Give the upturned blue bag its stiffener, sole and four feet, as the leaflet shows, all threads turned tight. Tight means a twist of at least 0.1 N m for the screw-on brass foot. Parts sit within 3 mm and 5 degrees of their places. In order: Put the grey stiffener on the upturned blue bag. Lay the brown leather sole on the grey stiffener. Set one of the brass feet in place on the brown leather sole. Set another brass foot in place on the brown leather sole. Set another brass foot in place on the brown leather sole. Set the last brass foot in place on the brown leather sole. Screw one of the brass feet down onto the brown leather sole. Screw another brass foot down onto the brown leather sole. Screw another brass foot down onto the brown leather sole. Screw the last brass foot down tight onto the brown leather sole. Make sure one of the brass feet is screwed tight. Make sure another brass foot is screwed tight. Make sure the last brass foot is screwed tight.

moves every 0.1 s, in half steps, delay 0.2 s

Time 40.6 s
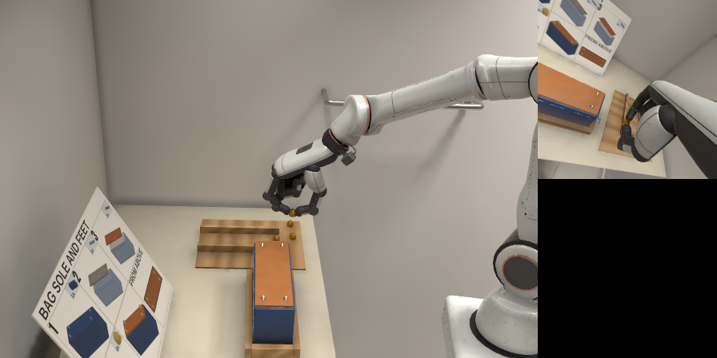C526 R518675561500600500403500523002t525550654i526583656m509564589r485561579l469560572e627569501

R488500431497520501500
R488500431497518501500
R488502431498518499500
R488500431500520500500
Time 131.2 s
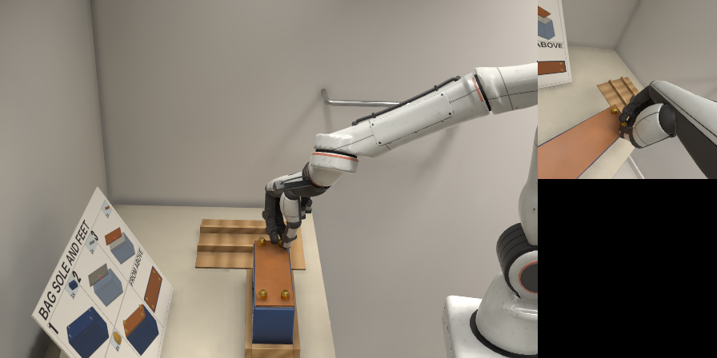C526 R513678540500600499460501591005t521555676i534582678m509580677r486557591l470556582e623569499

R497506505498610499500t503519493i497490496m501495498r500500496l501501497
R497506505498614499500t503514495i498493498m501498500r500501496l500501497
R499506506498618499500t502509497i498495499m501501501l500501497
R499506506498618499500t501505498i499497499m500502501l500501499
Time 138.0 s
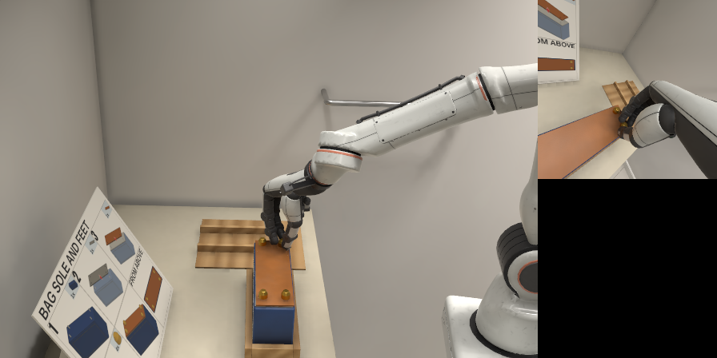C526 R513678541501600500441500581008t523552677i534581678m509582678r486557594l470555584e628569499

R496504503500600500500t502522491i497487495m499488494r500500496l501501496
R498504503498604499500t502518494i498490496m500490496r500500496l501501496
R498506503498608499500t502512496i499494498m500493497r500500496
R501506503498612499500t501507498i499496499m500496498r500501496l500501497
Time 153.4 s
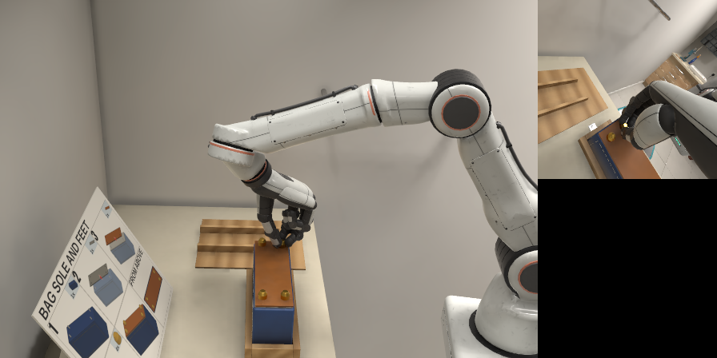C526 R512678541500600500582500558004t516554675i533577676m509581677r486557587l469557578e585582505

R503496499502392501500i500501500
R504496500502396501500t505496502i501505502m500500501r499500506l501498506
R504496500501400503500i500501502m500497501
R506496501501404503500
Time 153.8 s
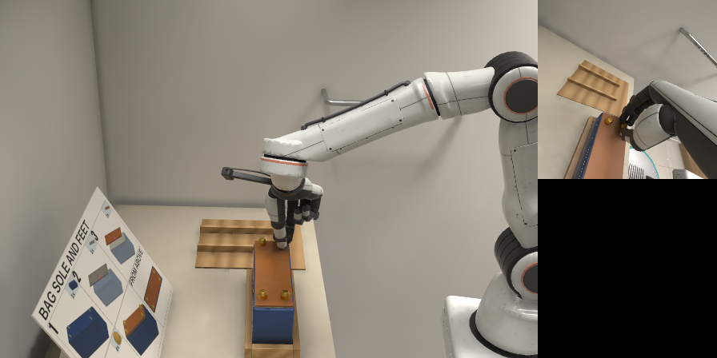C526 R512678541501600499522501598009t517552675i533581676m509584677r487557587l469557578e607572500

R504498500503424504500t501499500i500496500m500495500r500500502l500500502
R503502502503462504500i500495500m500495500
R501504503499508502500t499501500i500499500m500499500
R499504502499556502500t500507498i499498499m500498498r500500499l501500499
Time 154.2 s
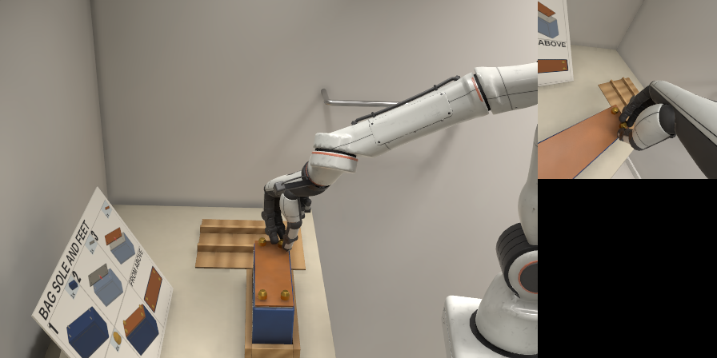C526 R513678541501600500445500583012t522548677i534582678m509582678r486557593l470555584e626569499

R498502499499586502500t501517495i498494497m499494496r500500496l501501496
R496502500499598502500t503525491i498489495m499489494
R496502503500604500500t503523492i498489496m499488495r500500496l501501496
R496502503501608498500t504517494i498493497m500491496r500500496l501501496
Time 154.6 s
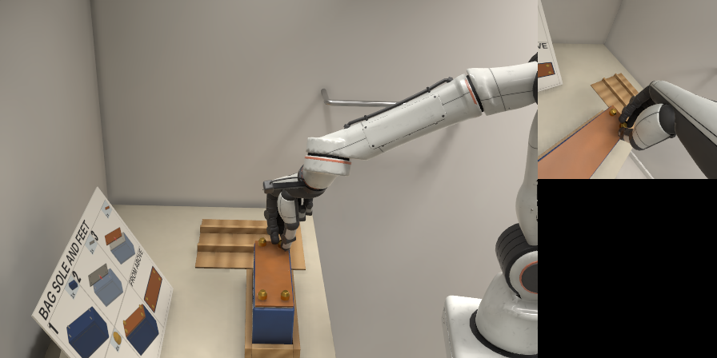C526 R513679541500600500472500596007t521552675i533580677m509580677r486557593l470556583e620570500

R498504503498614499500t505512496i499496499m500493497r500500496
R498506503498616499500t507511497i499498500r500501496l500501497
R501508503498618499500r500501497l500501497
R501508503497594498500m499490495r500501497
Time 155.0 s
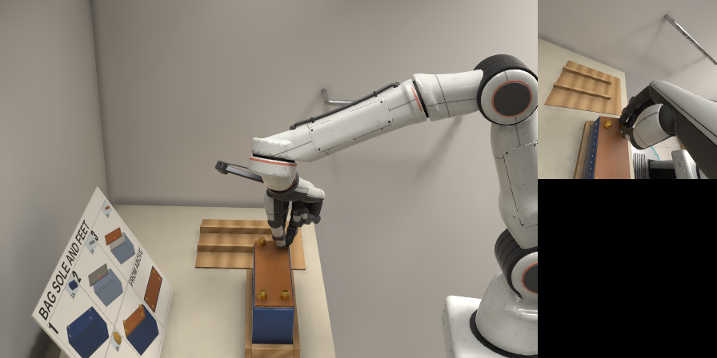C526 R512678541499600501550500587000t517556674i533576676m509580677r486557587l470557578e597576501

R501510503497546498500t508512497i500499500m499489495r499502498
Rt506512497i500499500m500492497
hold
hold
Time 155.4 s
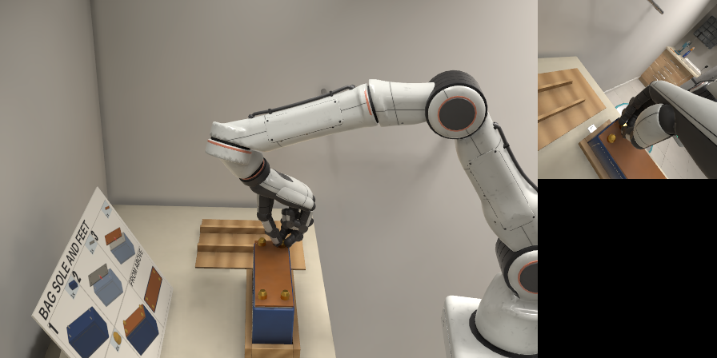C526 R512678541500600501591500541000t517557674i532574676m508580677r486558584l470558575e582584506

R502506501t503506498m500496498
R503502502t500499500i499500500m499500500r500499500
Ri500501500m499501500r500499500
R502502501t500498500i500502500m500502500r501500500
R503496499t501498500i500503500m500503500r500501500
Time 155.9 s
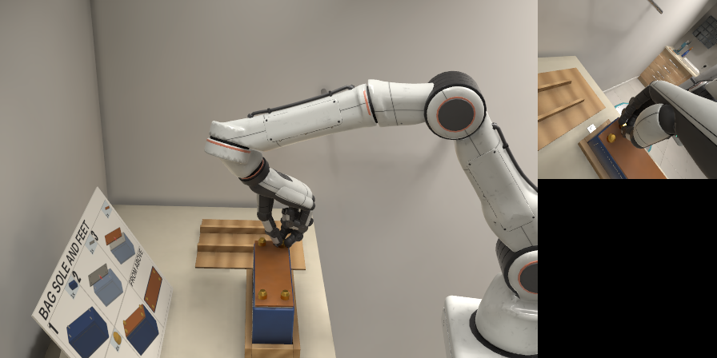C526 R512677541500600500591500541000t516557674i533574676m509580678r486559583l470558575e581584506

R503490499t501497500i500504500m500504500
R503478499500492500500t503490501i501512501m500508500r499499503l500499502
R500468500500476500500t504491502i501513502r500497504l500500504
R496472500500448500500t504492502i501510502r500497505l500499505
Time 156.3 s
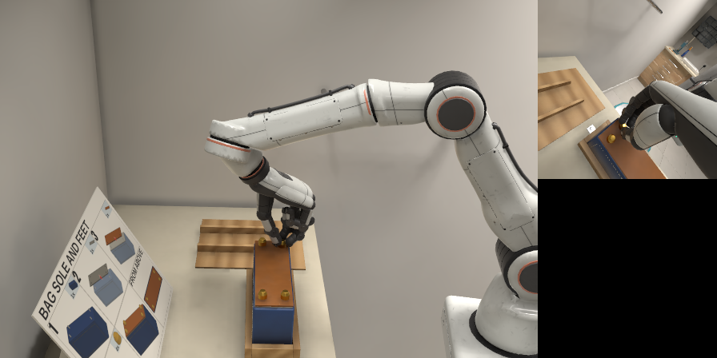C526 R512677541500600500591500541004t516554675i533577676m508583678r486559583l470558575e582584506

R492482502502422501500r500498504l500500504
R490490501502412501500r500500503
R488494500502406501500t501499500r500500503l500500502
R488496500502408501500l500500502
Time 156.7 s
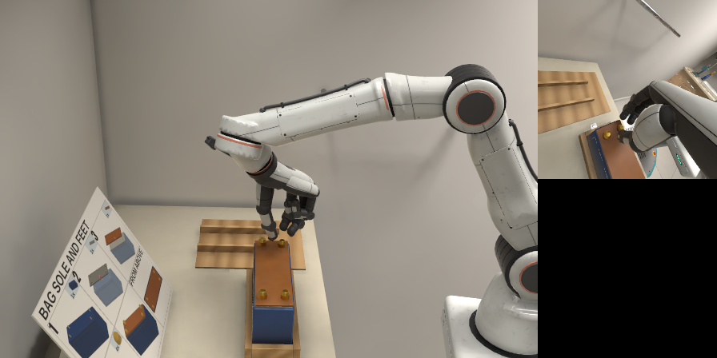C526 R511672541500600500570500571023t520544677i534589678m508589678r486556589l469557580e590579503

R489496503502406501500r500501502
R490496501502406501500r500501502l501499502
R490498501501408503500
R490498501501410503500
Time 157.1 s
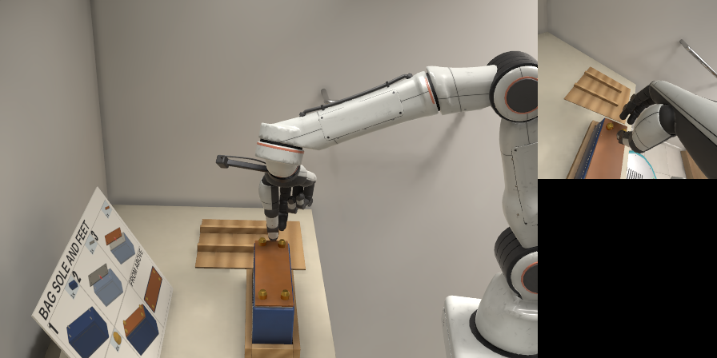C526 R508671542501600500507500600024t521544677i534589678m509590678r486556592l469557583e607572500

R489498503501418503500r500501501l501499501
R489496503500434504500
R492496502500456504500
R496498503499478502500
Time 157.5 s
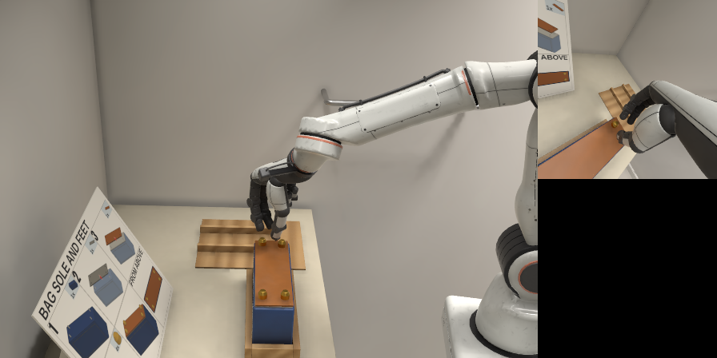C526 R505672542502600500449501586024t521543677i534589678m509590678r486556593l470556584e622570500

R499498502499494502500
hold
hold
hold
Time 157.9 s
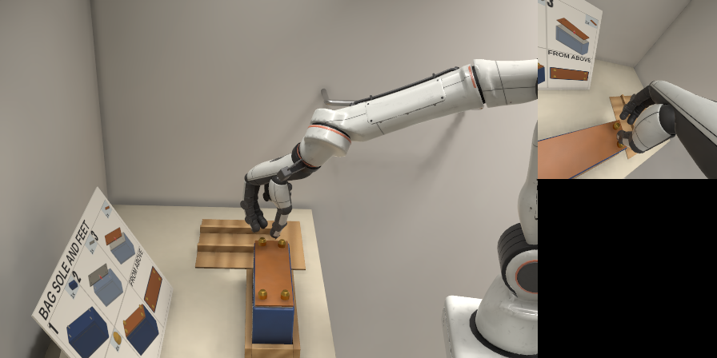C526 R504671542501600500427500568024t521544677i534589678m509590678r486557594l470555585e625569500

R496512495
R489524491t500503500i500498500m500498500
R491530492t500505500i500496500m500495500
R497528496
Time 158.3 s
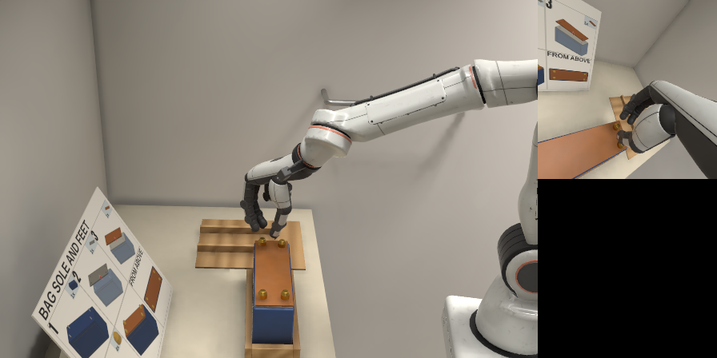C526 R503672542500600500427500569024t521544677i534589678m509590678r486557594l470555585e624569500

R503520499t500504500i500496500m500495500
R502510501t500504500i500496500m500495500
Rt500504500i500496500m500495500
R500504500500504500500t500505500i500496500m500495500
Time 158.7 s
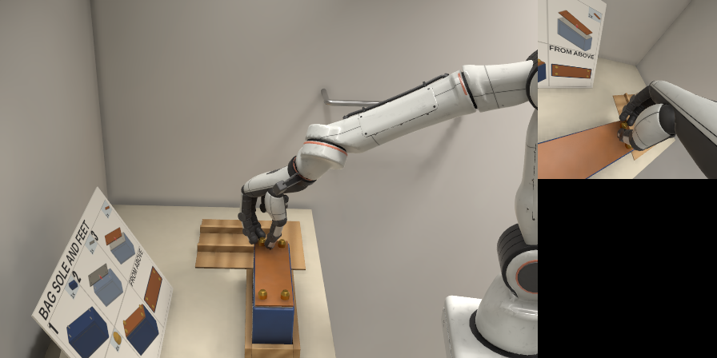C526 R502678541500600500427500569015t521548677i534585678m508585678r486557594l470555585e621570501

R501504498500530500500t500505500i500498500m500501500
R501504498500558500500t501510497i499496499m500496498r500500498l500500499
R498504499500574500500t503519493i498492497m500490495r500500496l500500496
R497504501500586500500t505526490i497487495m499485493r500500496l501500496
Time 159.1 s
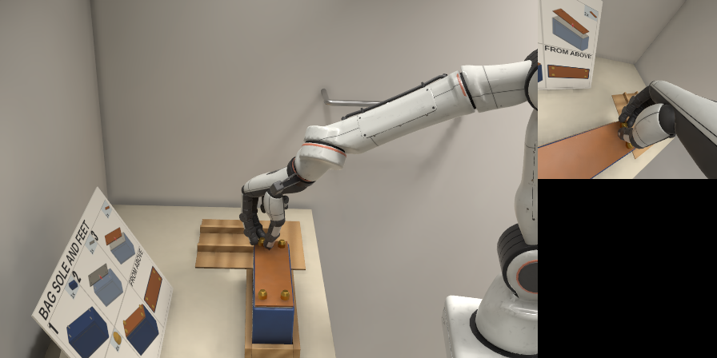C526 R502678541500600500430500571010t521550677i534582678m509581679r486557594l470555585e619570501

R497502501500594500500t505525490r500500496l501501496
R497502501501600498500t505526490i497487495m499486493r500500496l501501496
R499502502501600498500m500487494r500500496
R499502502501604498500r499501496l500501497
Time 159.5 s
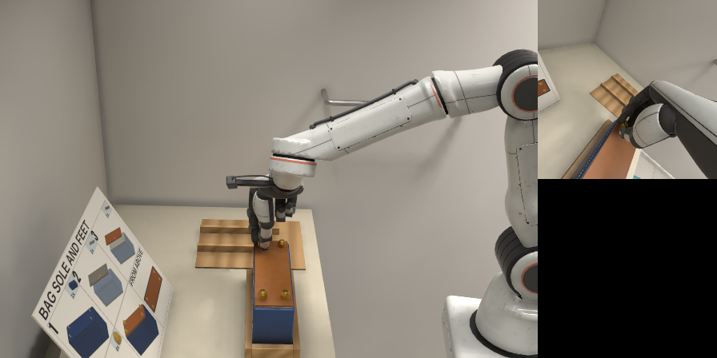C526 R501679540499600499490501600005t520554676i534581678m508580678r486557590l470556581e605573501

R500502504499606497500r499501496l500501497
R501502503498590499500t503516495i498492497m500492497r500500498l500500499
R501500503498548499500t500503499i500499499m500499499r501499502l501499501
R503496502498498499500t500499500i500501500m500501500l501499502
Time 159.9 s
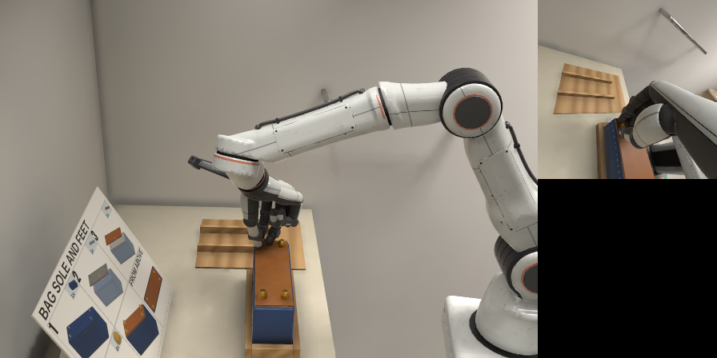C526 R501678540499600501563500577005t520554676i534581678m509580678r486557585l470557577e583583503

R503496502499444497500t500499500i500502500m500501500r500500502
R504494500501406498500t500499500i500502500m500502500
R504494497502394501500t500499500i500503500m500503500
R503494499502396501500t499498499i500503500m500503499
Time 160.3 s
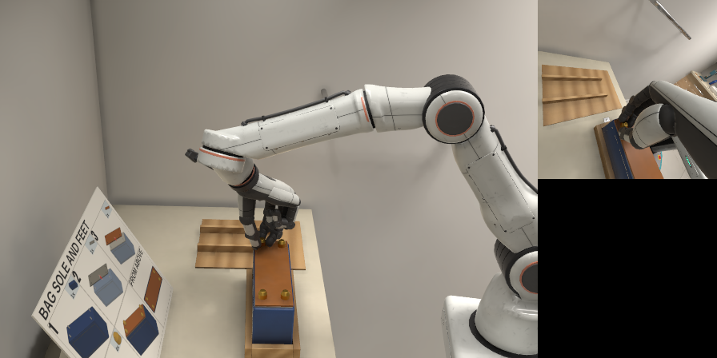C526 R501678541500600500565500576010t520551677i534582678m509581678r487557586l470556578e582584503

R503496499502400501500t499498499i500501500
R504496500502400501500m500501500
R507496499499408502500t501503501i499496501m500497501r499500507l500499507
R506496501499420502500t501503501
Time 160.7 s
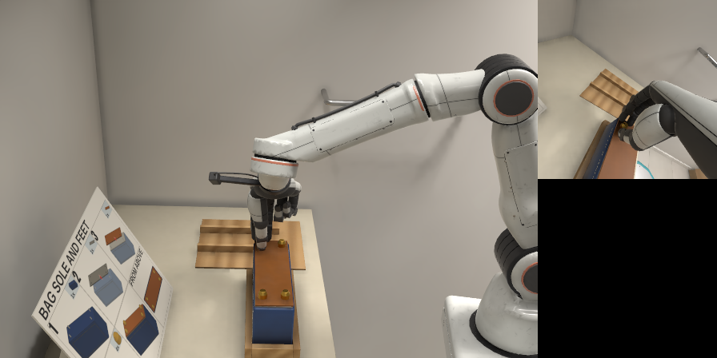C526 R501678541501600500492500600015t520549676i534585678m509584677r487557587l470556578e603573501

R504498500501426503500t501503501i499495500m500496500
R504500500501446503500t501505500i500499499m501500500
R503504502t501507498i499495498m500497498r500501500l500500499
R502504501498514503500t501516494i498490496m500492496r500501496l501501497
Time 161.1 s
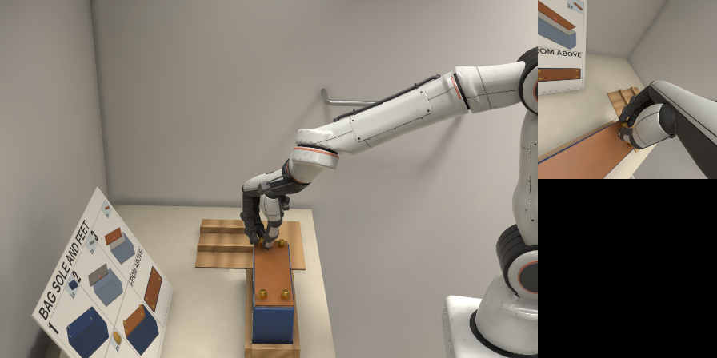C526 R502678541502600500440501580011t521550677i534583679m509582678r486557593l470555584e618570501

R500504500499548502500t502525490i497484495m499487494r500500496l501501496
R498502499499568502500t503525490r500500496l501501496
R498502499500582500500r500500496l501501496
R497502501500594500500r500500496
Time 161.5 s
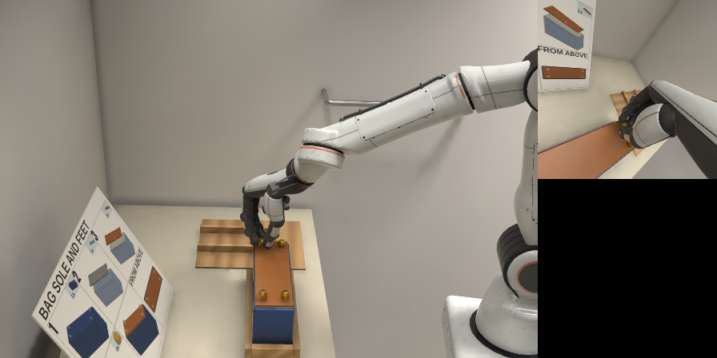C526 R502679541500600500434500575007t521553676i534582678m509581677r486557591l470556583e618570501

R497502501500600500500r500501496l500501497
R499502502501602498500r500501496l500501497
R499502502499602497500
R499504502498606499500r500501496l500501497
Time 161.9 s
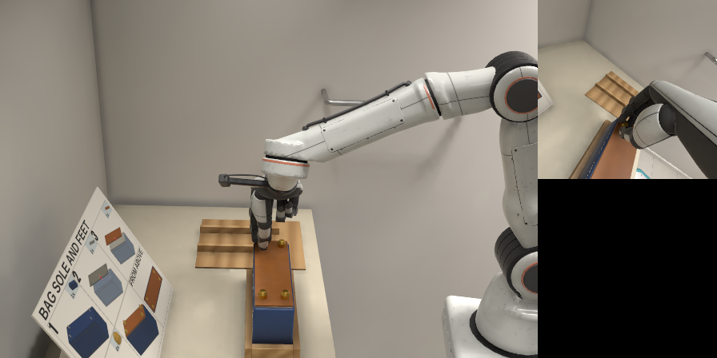C526 R501679540499600500492500600006t520553676i534580678m509580677r486557587l470557578e602574500

R501504503498604499500t504520493i497489496m500491496
R501502503497568498500t501508498i499496499m500497499r499500500l500500499
R502498501497522498500t500499500i500501500m500501500r500499502l500499502
R503496499499464497500t500499500
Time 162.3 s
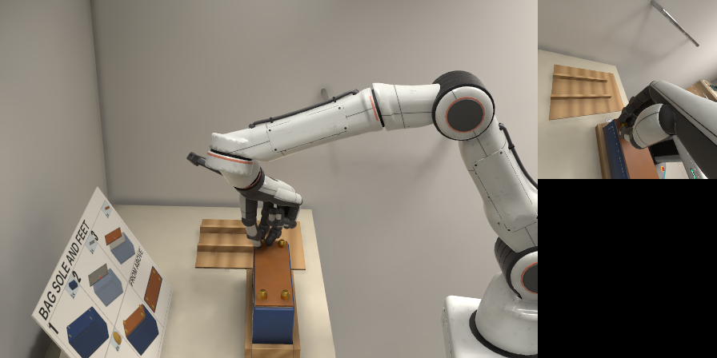C526 R501678541499600501570500571006t520553676i534580678m509580677r486559582l469559574e581584503

R503496499501418498500t500499500i500502500m500502500
R503494499500398500500t500499500i500502500m500502500
R504494500500398500500t500498500i500503500m500504500
R505496498502400501500t500498499
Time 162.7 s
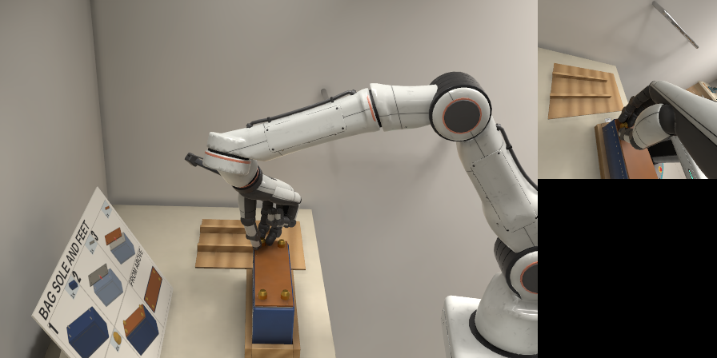C526 R501678541501600500555500583010t520550676i534582678m509582677r486558584l469558576e585582502

R505496498501402503500t500498499m500501500
R505496498501402503500t502503500i499495499m500498500r500500510l501498509
R504496500501414503500t502503501i499494500m500496501
R504496500499424502500i500494500
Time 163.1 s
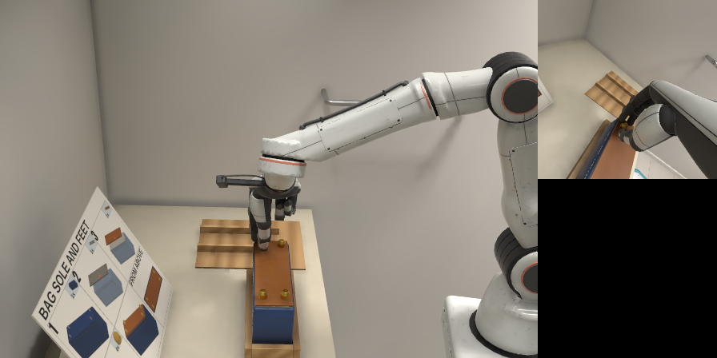C526 R501678541502600500491500600015t520549676i534585678m509585677r486558584l469558576e606572501

R503498502499438502500t500504500i500500499m500501500
R503502502500466504500t500505500
R502504501500500504500t500502499i499495499m500498499
R502504501499536502500t501511496i498489498m500491497r500500497l500500497
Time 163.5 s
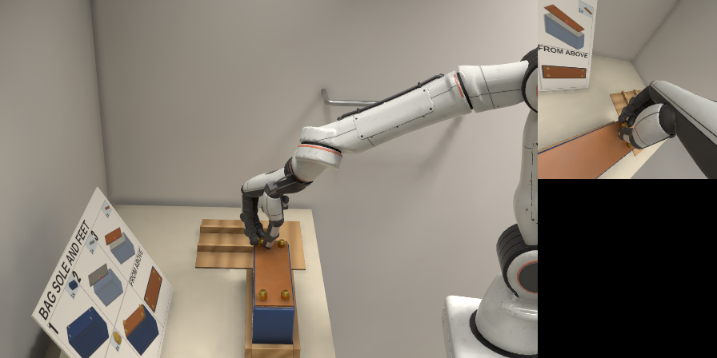C526 R502678540502600500434501575010t521551677i534582679m509582678r486557593l470556585e620570501

R499504502499562502500t503520492i497484496m499486495r500500496l501500496
R500504500500576500500t503526490i497484494m499486494r500500496l501501496
R500502500500588500500t504527490r499500496l501501496
R497502501500598500500r499500496l501501496
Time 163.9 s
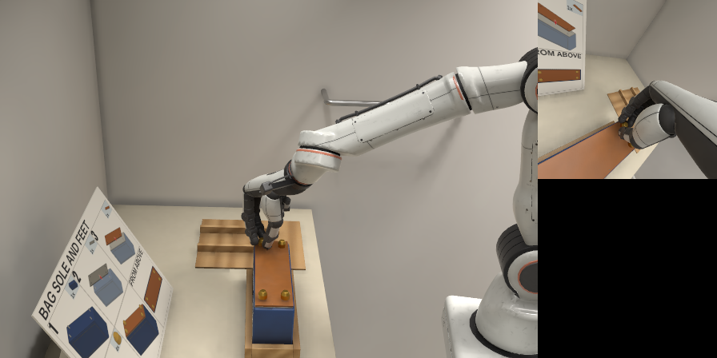C526 R502679540499600500446500584006t521552676i534579678m509581677r486558591l470556582e617570501

R497502501498602499500i496487495r500500496
R497504501499604497500r500501496l500501497
R499504502499606497500r500501496l500501497
R499504502498608499500
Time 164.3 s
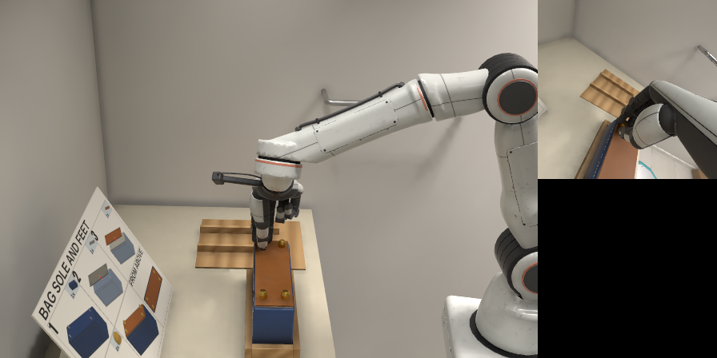C526 R501678540499600500512500599005t520553676i535578678m508580677r486557586l470557578e599575501

R501504503498584499500t505526490r500501496l500501497
R502504501498542499500
R503504499498512499500
Rr499502499l500501499
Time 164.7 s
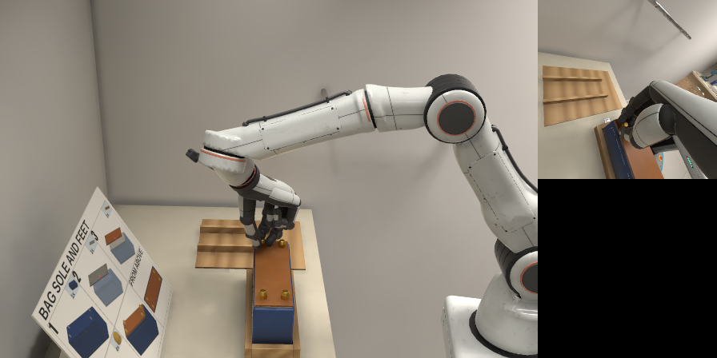C526 R501678541499600501575500566005t520553676i534578678m508580677r486558582l469558575e579586504

hold
R502502501t502513496i498493498m500494498r500501500
R502500501t500499500i500499500m500499500r501499500l500499501
R502498501500476500500i500501500m500501500
R503496499500434500500t500499500i500501500m500501500r500499500
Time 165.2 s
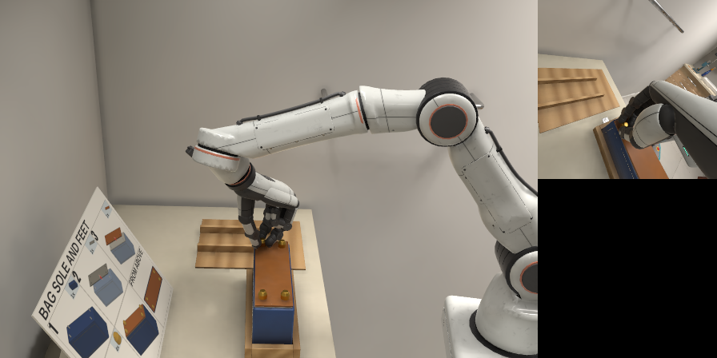C526 R501678541500600500578500563004t520553676i534579678m508580677r486560580l469560573e577587504

R504496497500404500500t500499500i500502500m500502500l501500500
R505494498502396501500t500498500i500503500m500503500
R505496498502400501500t500497499i499503499m500504499
R505496498502402501500
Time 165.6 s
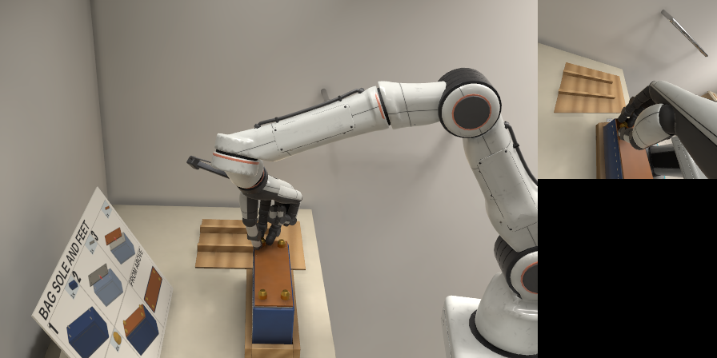C526 R501678541501600500545500590010t521550676i535581679m508582678r486559580l469559573e588580502

R504496500502402501500t501499500i499498499m501501500r500499503l501499503
R504496500501408503500t501503501i500499500m501497501r499498514l501497511
R503496502499422502500t501502501i499500500m501497501l501497511
R505496503499430502500t500504501i500501500m500496501
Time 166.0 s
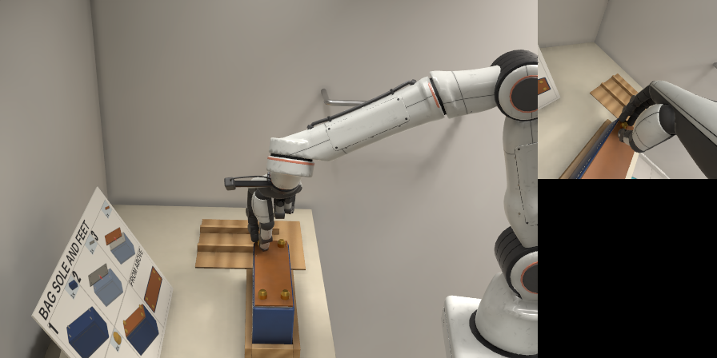C526 R501678540502600500470500596016t521548676i534584678m508585677r486559581l469558574e609572501

R503500502500454504500t500504500m500501500
R502502501t500504500
R500504500499522502500
R499504502499554502500t501508498i499495499m500493498r500500498l500500499
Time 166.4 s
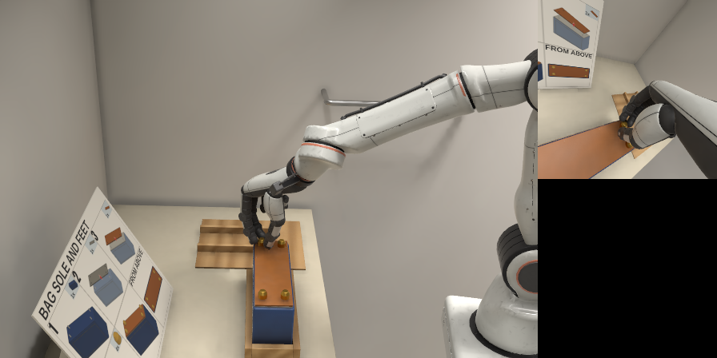C526 R502678541501600500428500569011t521551677i534585678m509583678r485557594l470555585e620570501

R497504501500572500500t503517494i498490497m499487495r500500496l501500496
R497504501500586500500t505526489i497486495m499484493
R497502501500596500500m499487494r500500496l501501496
R499502502500600500500t505526490r500500496l501501496
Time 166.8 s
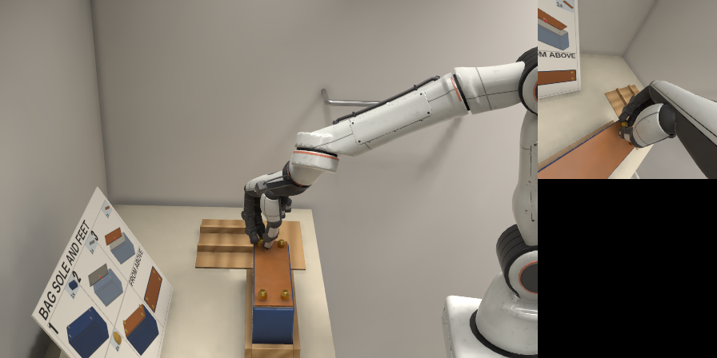C526 R502678540500600500452500588007t520554676i534583678m509582678r485557592l470555583e615570501

R498502503501602498500t504525491i498487495r500501496
R498502503499604497500r500501496l501501497
R500504504498608499500m500489495r500501496l500501497
R500502504498598499500t503518494i498492497m500492497r500500498l500500498
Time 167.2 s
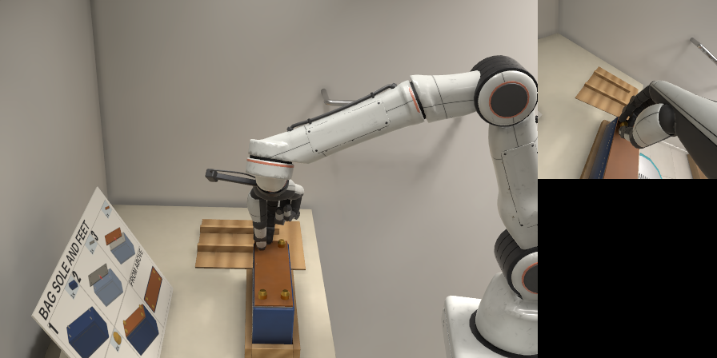C526 R501678540499600500523500597006t520554676i533582678m508580677r486557587l470556578e596576501

R501500503499560497500t501505498i499498499m500498499r500500501l500499501
R501498503499510497500t500499500i500501500m499500500r500500503
R503496502500454500500t500499500i500502500m500501500r500500502
R504494500500414500500t500499500i500503500m500502500
